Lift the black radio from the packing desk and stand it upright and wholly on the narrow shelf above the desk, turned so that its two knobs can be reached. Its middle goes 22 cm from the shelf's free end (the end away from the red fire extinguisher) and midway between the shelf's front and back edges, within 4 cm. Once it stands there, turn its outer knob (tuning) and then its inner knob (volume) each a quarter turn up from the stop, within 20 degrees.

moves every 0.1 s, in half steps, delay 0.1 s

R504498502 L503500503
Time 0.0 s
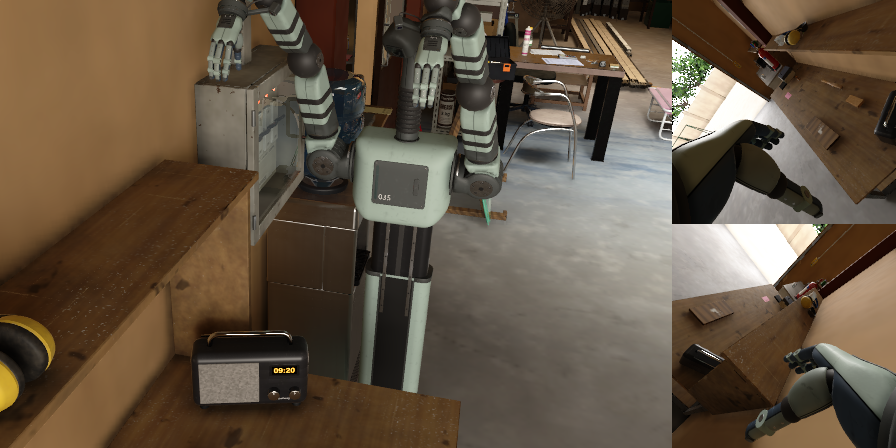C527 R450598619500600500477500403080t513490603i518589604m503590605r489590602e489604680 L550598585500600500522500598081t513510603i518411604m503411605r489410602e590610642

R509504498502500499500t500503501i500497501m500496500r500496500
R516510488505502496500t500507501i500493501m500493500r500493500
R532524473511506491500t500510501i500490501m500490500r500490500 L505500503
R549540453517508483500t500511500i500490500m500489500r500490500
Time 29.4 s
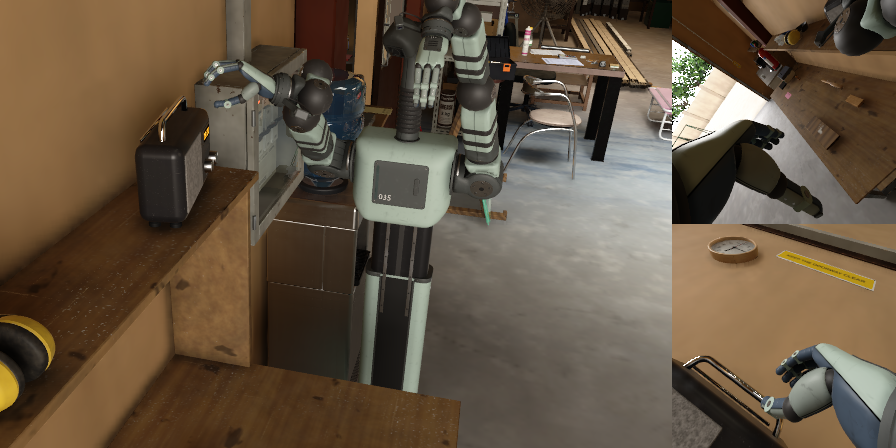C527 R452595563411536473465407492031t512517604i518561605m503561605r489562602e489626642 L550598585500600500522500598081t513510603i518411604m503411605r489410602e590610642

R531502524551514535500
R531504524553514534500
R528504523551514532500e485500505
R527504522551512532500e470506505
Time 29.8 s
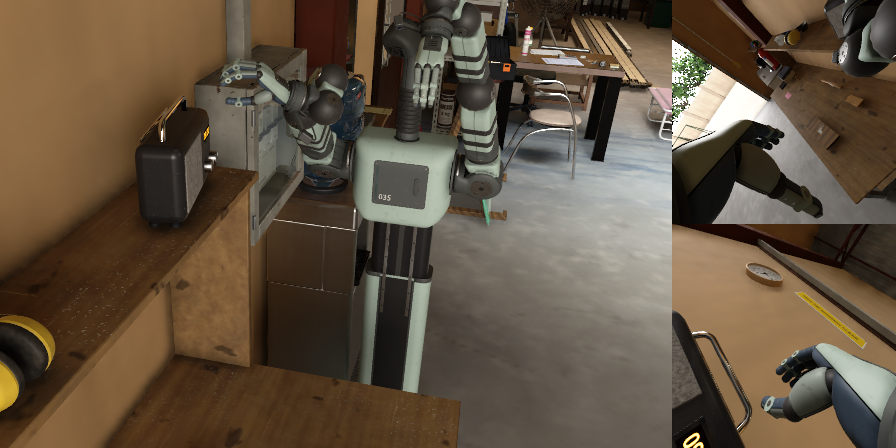C527 R458595568402518493486410459031t512517604i518561605m503561605r489562602e488625643 L550598586500600500522500598081t513510603i518411604m503411605r489410602e590610642

R520504523555510527500e464506507
R513502521557506520500e468504509
R504498520559504510500e472502511
R500494518561502503500e481502508
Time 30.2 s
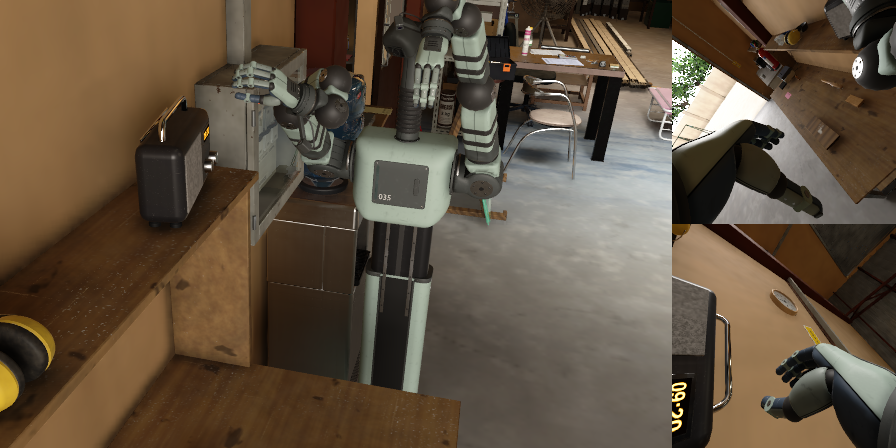C527 R461595572400501503497432427031t512517604i518561605m503561605r489562602e481626645 L550598585500600500522500598081t513510603i518411604m503411605r489410602e590609642

R496492517562500499500e491498505
R496492514564500498500e505494503
R496494514560500499500e513498497
R498496513552500500500e516502491
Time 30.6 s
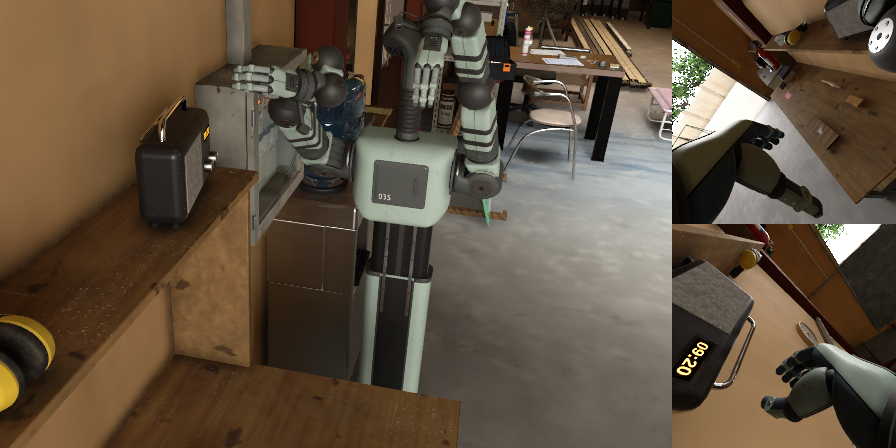C527 R460594574400500503497471404031t512517604i518561605m503561605r489562602e481625646 L550598586500600500522500598081t513510603i518411604m503411605r489410602e590610642

R497496508538500499500e515500493
R498498507526500499500e512498495
R501498507511500501500
hold
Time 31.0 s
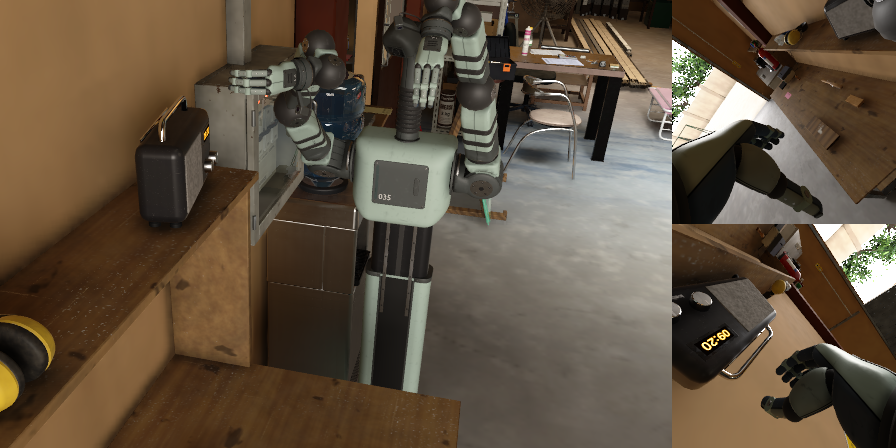C527 R459594575400500503497496400031t512517604i518561605m503561605r489562602e484625645 L550598585500600500522500598081t513510603i518411604m503411605r489410602e590609642

R504498505500500500500
hold
hold
hold
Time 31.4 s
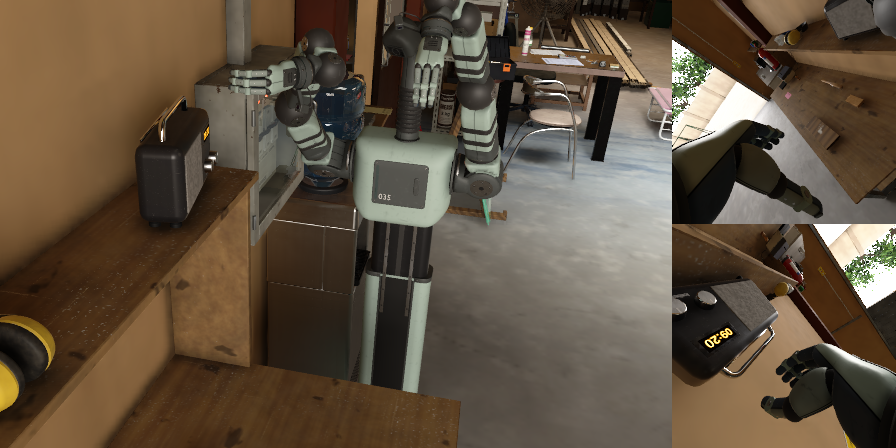C527 R459593576400500503497496400031t512517604i518561605m503561605r489562602e484625645 L550598585500600500522500598081t513510603i518411604m503411605r489410602e590609642

R501506504e499508498 L503506503e498510494
R501516504e499520498 L503516503e498522494
R503530503e499534498 L503530503e498536494
R503542503e499544498 L503544503e502540499
R503552503e492558488 L503554503e508538506
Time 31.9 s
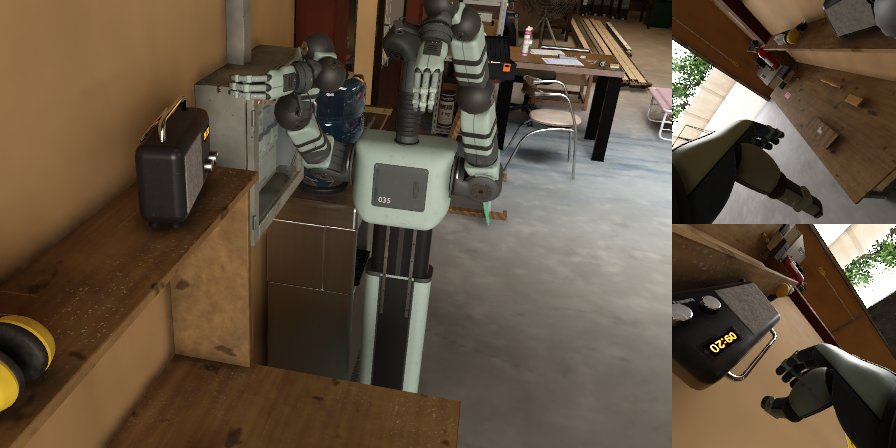C527 R459598576400500503497496400031t512517604i518561605m503561605r489562602e484631645 L550602585500600500522500598081t513510603i518411604m503411605r489410602e590615642

R501552504e491562487 L504552505e508538506
R501546504e495552494 L502546506e502544499
R502540506e500542500 L501542504e498546494
R502542506e497548497 L501544504e499546496
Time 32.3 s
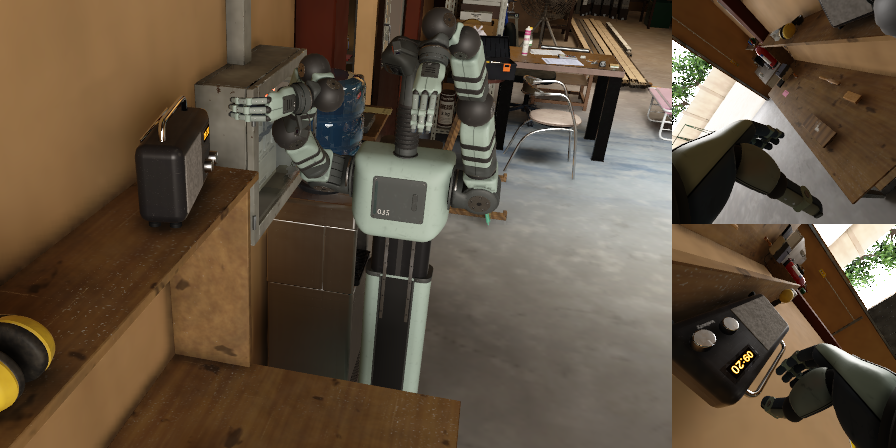C527 R459609575400500503497496400031t512517604i518561605m503561605r489562602e483642644 L550613585500600500522500598081t513510603i518411604m503411605r489410602e591623644

R504544505e497548497 L503544503e500544497
R503542503e500542500 L503542503e499546496
R503542503e500542500 L503542503e498546494
R503540503e501542502 L503542503e498546494
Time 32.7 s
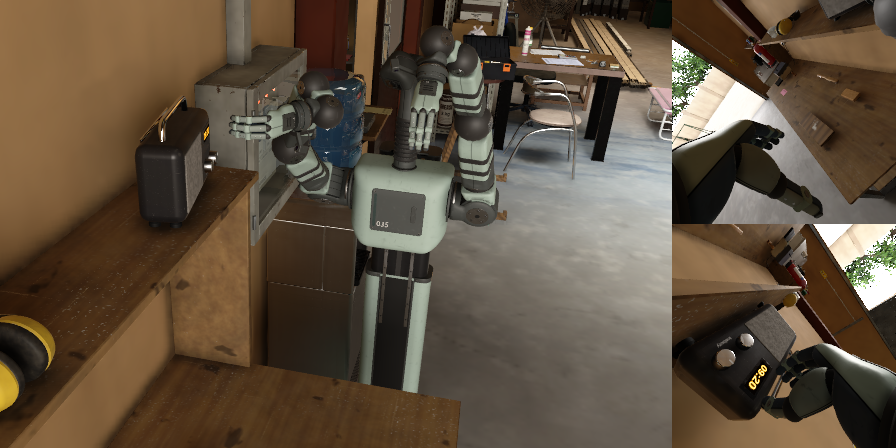C527 R459618575400500503497496400031t512517604i518561605m503561605r489562602e482651643 L550622585500600500522500598081t513510603i518411604m503411605r489410602e591632644

R501542504e499546498 L503544503e499546496
R502540506e500542500 L503542503e498546494
R503536503e508528509 L503534503e494550490
R503522503e510518512 L503522503e488546484
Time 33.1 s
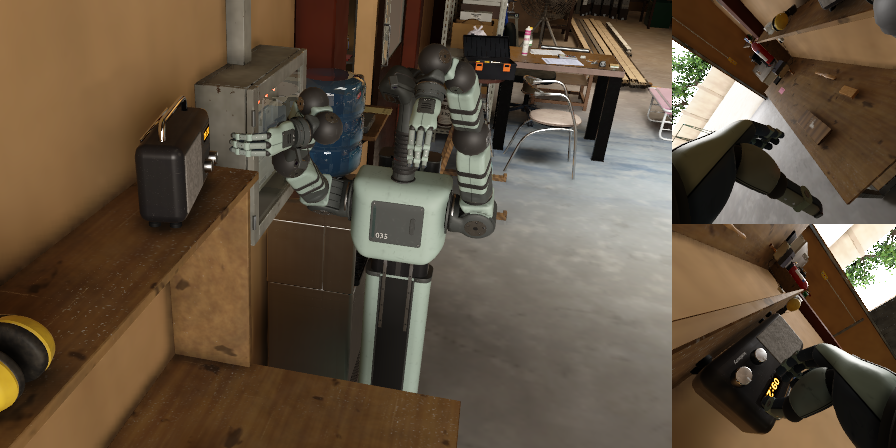C527 R459627576400500503497496400031t512517604i518561605m503561605r489562602e483659644 L550631585500600500522500598081t513510603i518411604m503411605r489410602e591642643

Re505510506 Le491526487
hold
hold
hold
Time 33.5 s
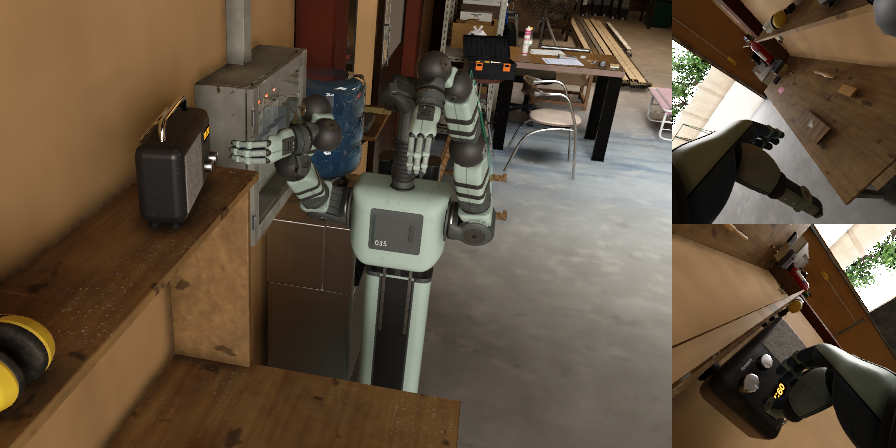C527 R459628576400500503497496400031t512517604i518561605m503561605r489562602e484660645 L550633585500600500522500598081t513510603i518411604m503411605r489410602e590645642

hold
Rt500499500i499503501m500499500
Rt500492501i498510502m500489493r500493498
Rt500482501i497520501m501478478r501481487
Rt500476499i496523498m502478468r502474470
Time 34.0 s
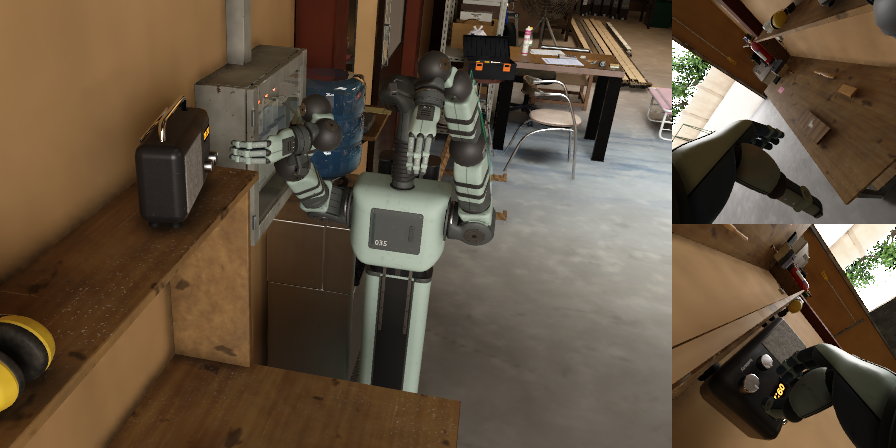C527 R459628576400500503497496400035t512513605i517568607m503554601r489557600e484660645 L550633585500600500522500598081t513510603i518411604m503411605r489410602e590645642

Rt501480498i497517497m501489470r502480460
Rm501498481r501492469
Rt500495499i499503499m500499492
Rm500499495r500501494
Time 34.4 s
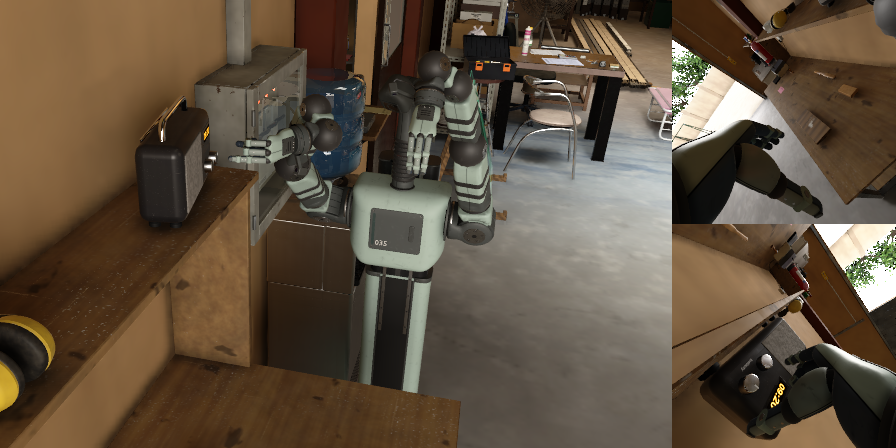C527 R459628576400500503497496400060t513490604i513588604m505537566r491534559e484660645 L550633585500600500522500598081t513510603i518411604m503411605r489410602e590645642

Ri500499500r500500498
R501500504503500500500t500503501i500496501
R498502504506500500500t500507501i500493501
R495506504511500501500t500510501i500491501
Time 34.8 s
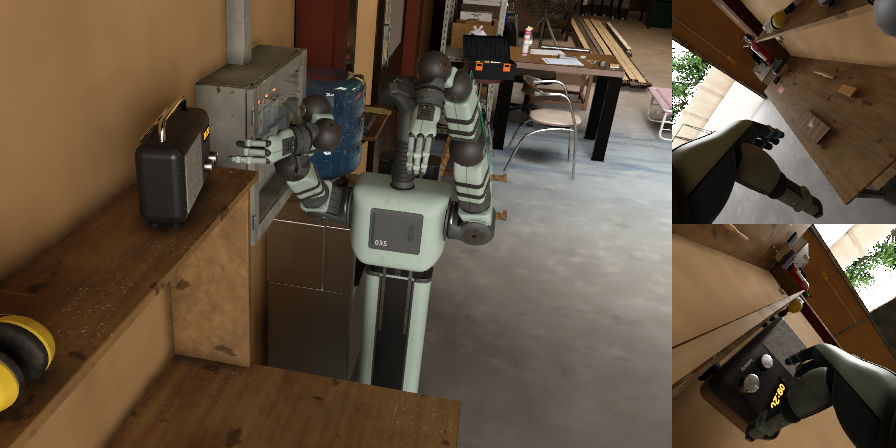C527 R459629576400500503497497400057t513491604i513586605m505536563r491534556e484660645 L550633585500600500522500598081t513510603i518411604m503411605r489410602e590645642

R490508503518502500500t500511500i500490500
R487510503523502499500t500511500i500490500
R486510502523502499500t500511500i500489500e507500499
R484510503521500500500t500511500i500489500
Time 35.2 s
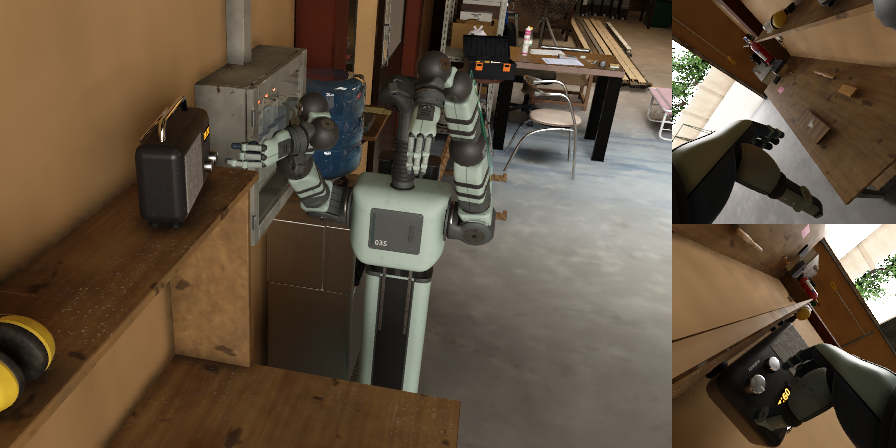C527 R456630576400500504496511401037t513505605i513573605m505536563r491534556e486659646 L550633585500600500522500598081t513510603i518411604m503411605r489410602e590645642

R484510503520500499500t500510500i500495500
R487506503516500500500t500503500i500495500
R490502503508500501500t500501500
R490500503t500499500i500499500
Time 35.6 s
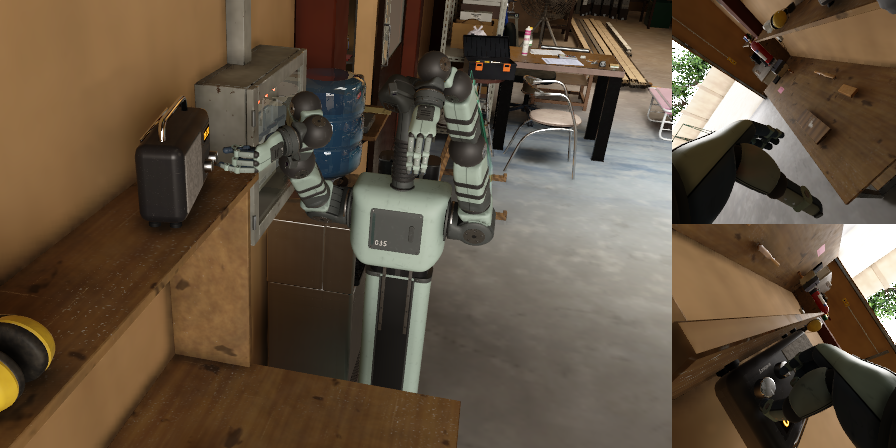C527 R453632575400500504496524403023t513514605i513564605m505536563r491534556e486658646 L550633585500600500522500598081t513510603i518411604m503411605r489410602e590645642

R490500503t501513498i501487498m500500499r500500499
R490500503t500502500i500499500m500501500r501500500
R490500503r501500500
R490500503i499505501r500500501
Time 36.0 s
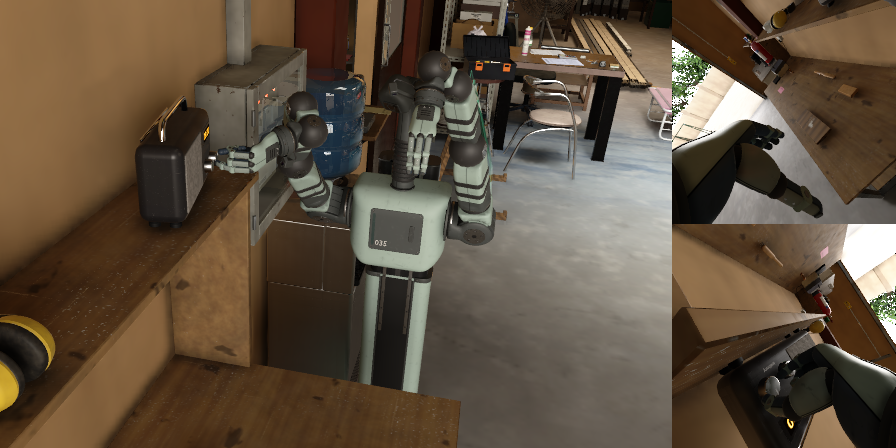C527 R450632576400500504496524403016t513519604i513559605m505537562r492534555e485659646 L550633585500600500522500598081t513510603i518411604m503411605r489410602e590645642

R493500504
R495498504
R497498503
hold
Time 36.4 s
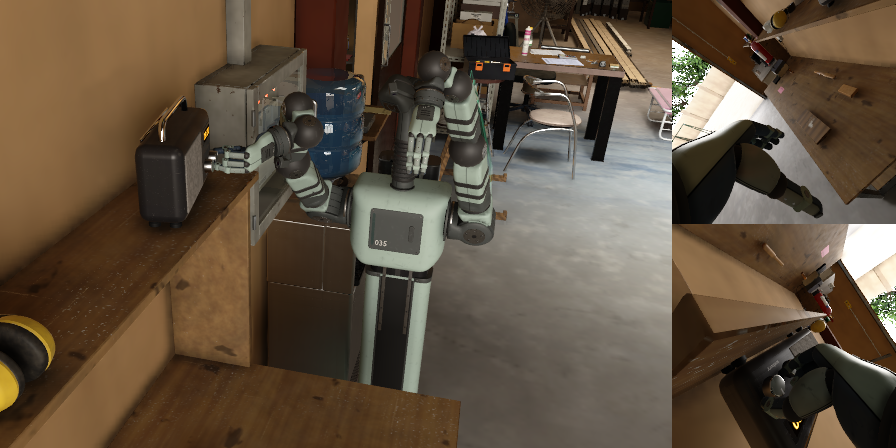C527 R448632576400500504496524403021t513516605i513562606m505537562r492534556e483659647 L550633585500600500522500598081t513510603i518411604m503411605r489410602e590645642

hold
Rr500500499
hold
Rt500502500i500498500
Rt500505500i500495500
Rt500506500i500494500
Rt500505500i500494500
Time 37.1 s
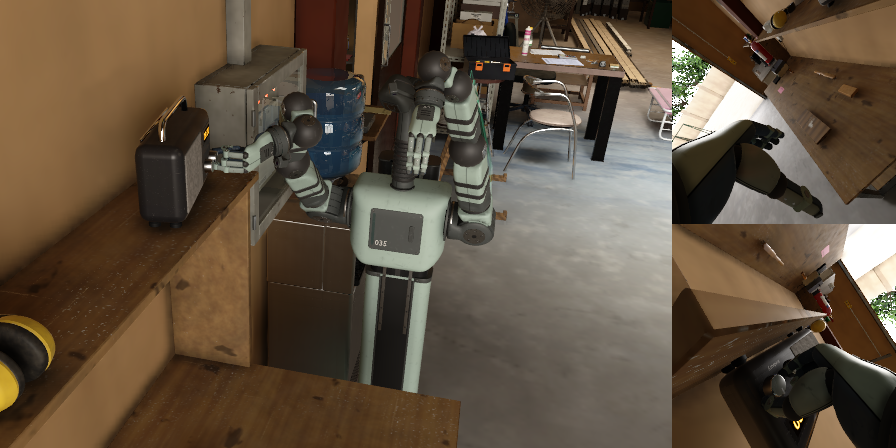C527 R448632576400500504496524403015t513520605i513558606m505537562r492534555e483659647 L550633585500600500522500598081t513510603i518411604m503411605r489410602e590645642

Rt500502500i500494500
Rt500503499i500496499
Rt500507498i501492498m500499498r500500499
Rt501512497i502489497m500500497r500500497
Rt501513497i502489497
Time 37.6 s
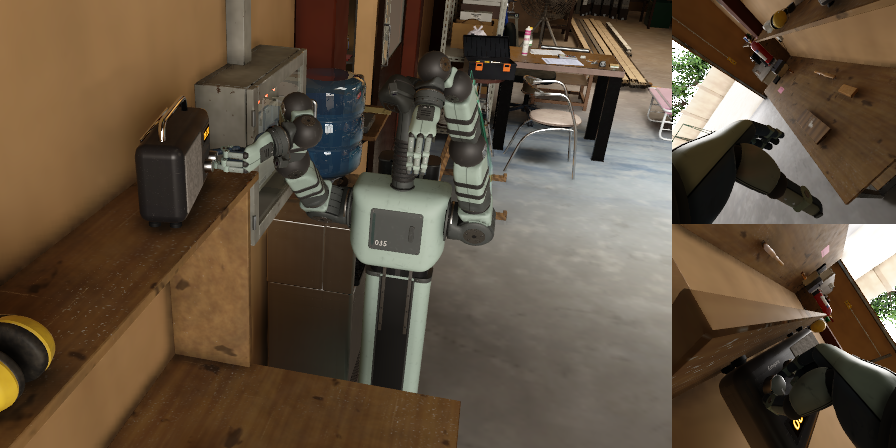C527 R448632575400500504496524403013t513521604i513556606m505537561r492534554e483659647 L550633585500600500522500598081t513510603i518411604m503411605r489410602e590645642

Rt501513497i501488496m500500497
Rr500500498
Rm500500497r500500498
Ri502488497r500500498
hold
Rm500500498r500500498
hold
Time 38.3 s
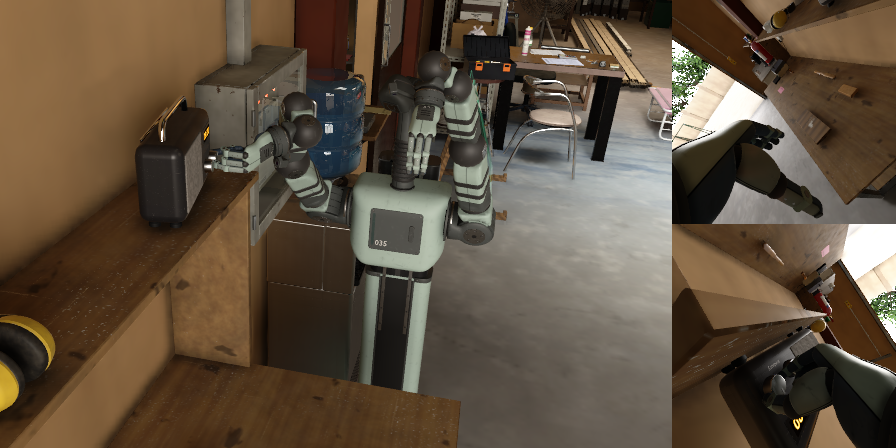C527 R448632575400500504496524403012t513522604i513556606m505537555r492534549e483659647 L550633585500600500522500598081t513510603i518411604m503411605r489410602e590645642

hold
Rm500500498r500501499
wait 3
Rm500501499r500501499
hold
hold
Rt501509498i501491498m500500501r500500501
Rt500498500i500502500m500499502r500499502
Rt500495500i501505500m500499503
Rt495496500i505503500r500499502
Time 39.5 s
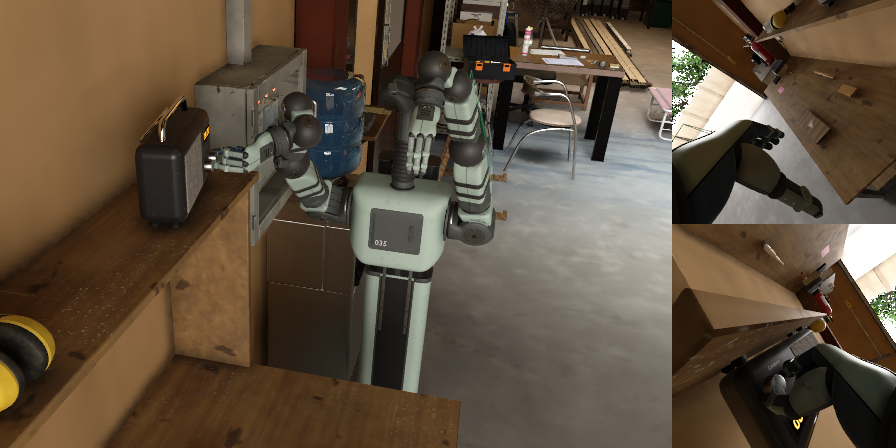C527 R448632576400500504496524403015t513519605i513558606m505537554r492535549e483659647 L550633585500600500522500598081t513510603i518411604m503411605r489410602e590645642

Rt489500500i510500500m500500502r500500502
Rt485505500i513495500r500500502
Rt488507500i511494500m500500502
Rt496509500i504492499r500500501
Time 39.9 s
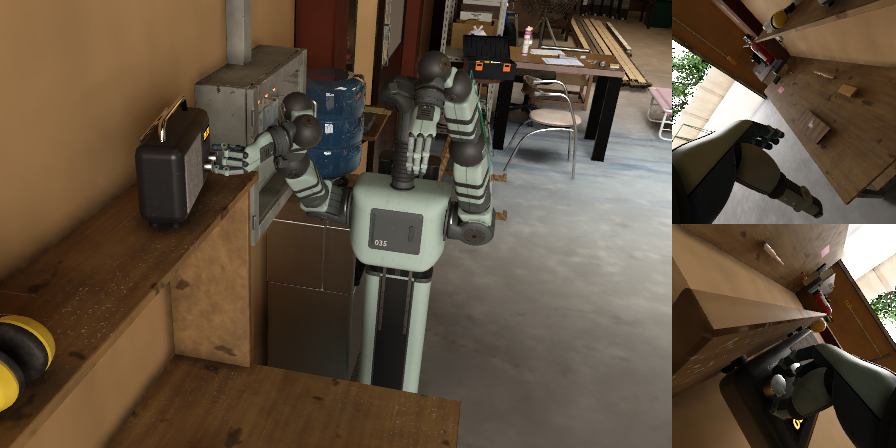C527 R448632576400500504496524403013t498521605i527556606m505537557r492535551e483659647 L550633585500600500522500598081t513510603i518411604m503411605r489410602e590645642

Rt505512499i497489498r500500501
Rt510513499i493487497
Rt511508499
Ri494491497m500500501r500500501
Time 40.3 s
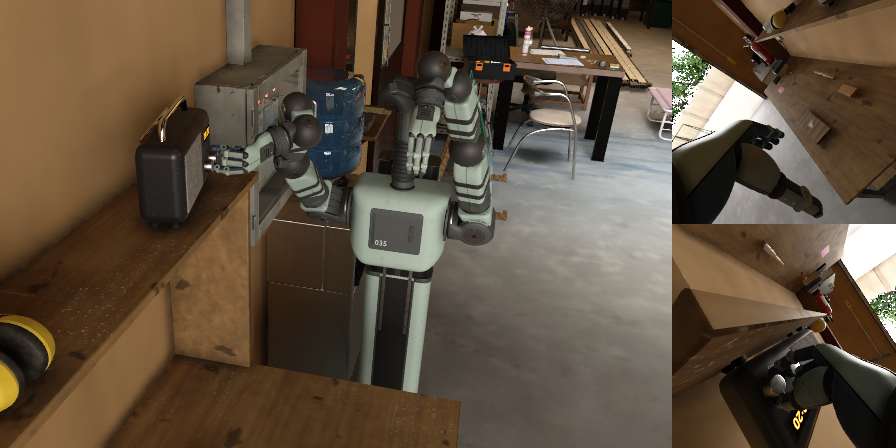C527 R448632575400500504496524403003t500527605i526550606m505537558r492535552e483659647 L550633585500600500522500598081t513510603i518411604m503411605r489410602e590645642

Rt511507499
Rt511508498i493491496
Rt512508498i493491496
Rt513509497i493491496
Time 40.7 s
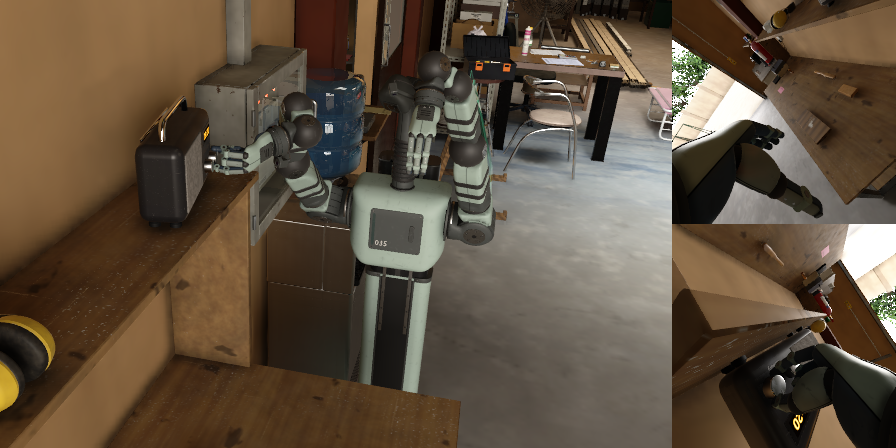C527 R448633575400500504496524403008t503524605i522553606m505537558r492535553e483659647 L550633585500600500522500598081t513510603i518411604m503411605r489410602e590645642

Rt513511497i494490496
Ri495489496
Rt510513496
Rt505500500i497501500
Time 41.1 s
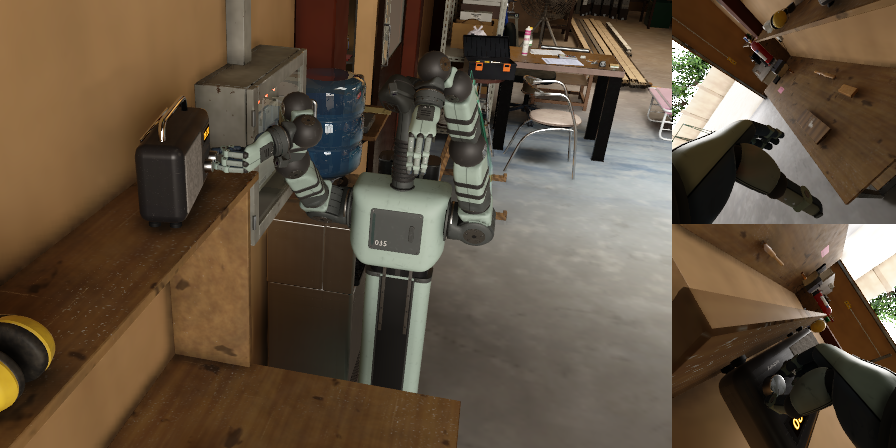C527 R448632575400500504496524403012t511522605i514556606m505537558r492535553e483659647 L550633585500600500522500598081t513510603i518411604m503411605r489410602e590645642

Rt503497500i498503500
Rt502496500i499504500
Rt498497500i502503500
Rt491499500i508501500
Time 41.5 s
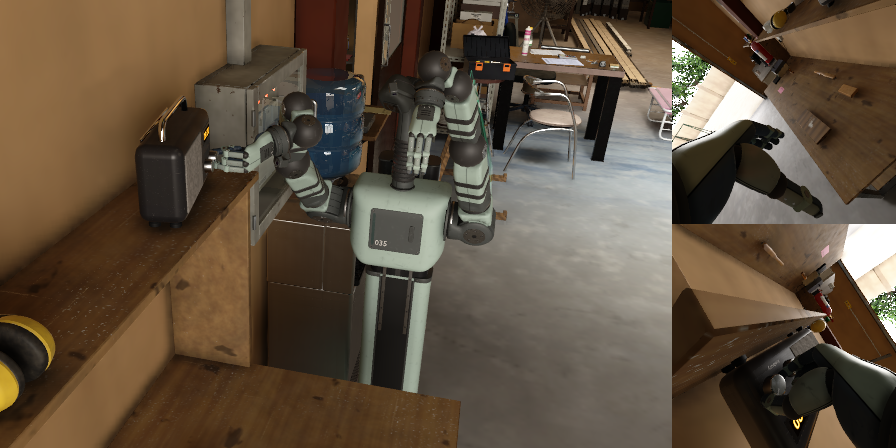C527 R448632576400500504496524403018t514518605i513560606m505537559r492535553e483659647 L550633585500600500522500598081t513510603i518411604m503411605r489410602e590645642

Rt485503500i513496500
Rt485507500i514493500
Rt492508499i508492499
Rt501511499i500490498
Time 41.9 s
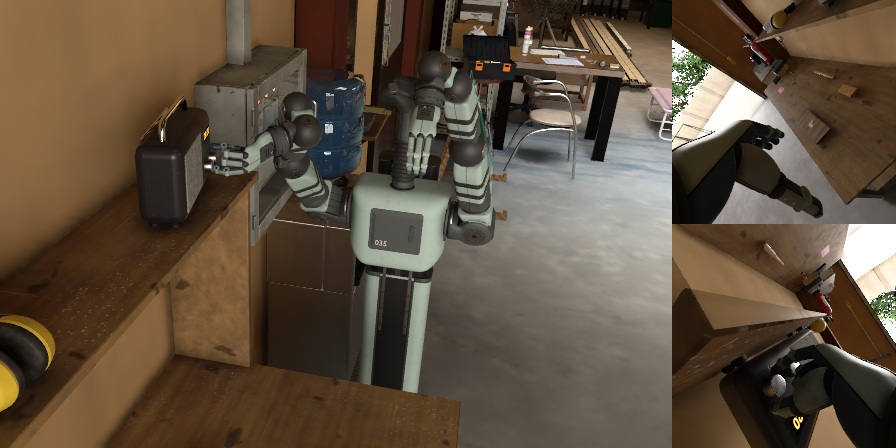C527 R448632575400500504496524403010t497523605i528554606m505537559r492535553e483659647 L550633585500600500522500598081t513510603i518411604m503411605r489410602e590645642

Rt509513499i494488497
Rt510512499i493488497
Rt511507500i494491498
Ri494491497
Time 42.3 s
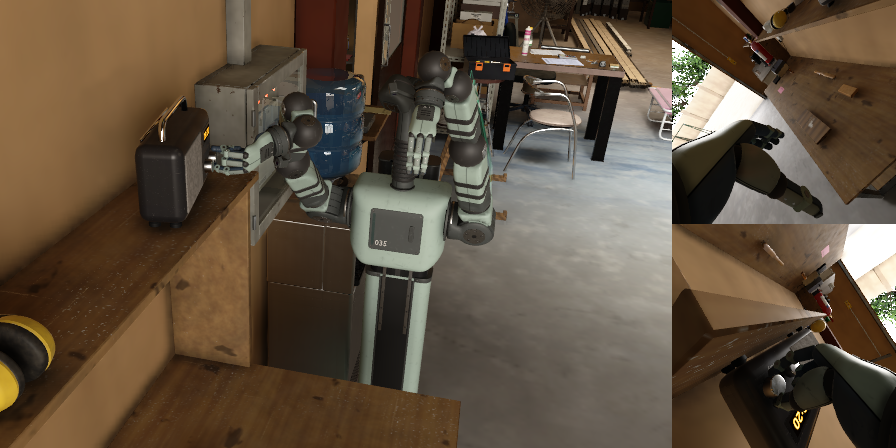C527 R448632575400500504496524403003t500528605i526550606m505537559r492535553e483659647 L550633585500600500522500598081t513510603i518411604m503411605r489410602e590645642

hold
Rt510508498i494491496
Ri494491496 L501500504
Rt511509497i494491496
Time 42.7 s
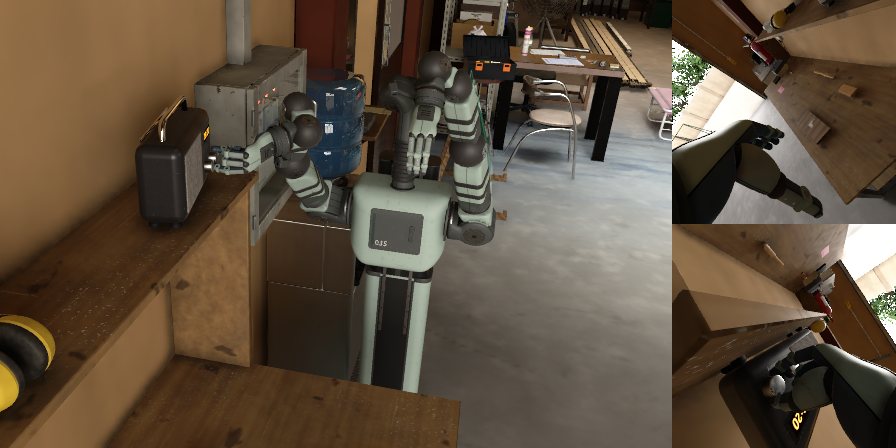C527 R448632575400500504496524403007t503524605i523552606m505537559r492535553e483659647 L550633585500600500522500598081t513510603i518411604m503411605r489410602e590645642

hold
Rt510511497i496490496
hold
Rt500498500i499502500
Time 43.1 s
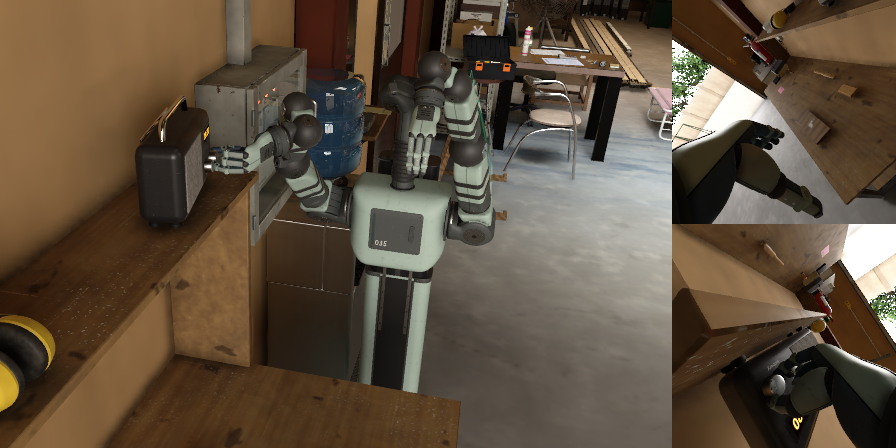C527 R448632575400500504496524403011t508522605i519555606m505537559r492535553e483659647 L550633585500600500522500598081t513510603i518411604m503411605r489410602e590645642

Rt499496500i501505500
Rt498496500
Rt495499500i504501500
Rt492502500i507497500
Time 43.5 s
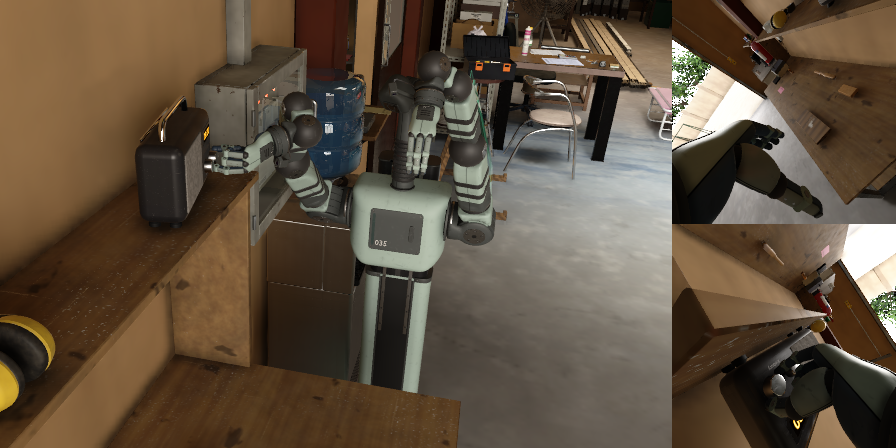C527 R448632576400500504496524403016t505519605i520559606m505537559r492535553e483659647 L550633586500600500522500598081t513510603i518411604m503411605r489410602e590645642

Rt491505500i508495500
Rt494506500i505494500
Rt500508499i500493499
Rt507511499i495489498
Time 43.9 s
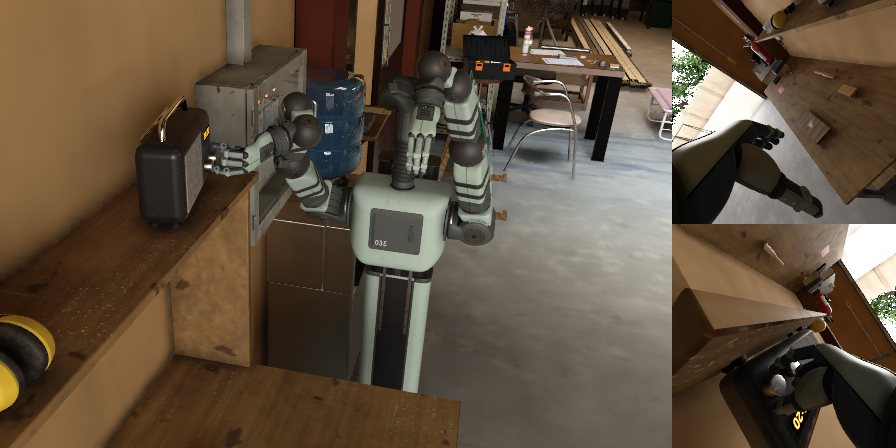C527 R448632575400500504496524403007t497525605i527552606m505537559r492535553e483659647 L550633585500600500522500598081t513510603i518411604m503411605r489410602e590645642

Rt511513499i493488497
Rt511507500i494490497
hold
Ri495491497
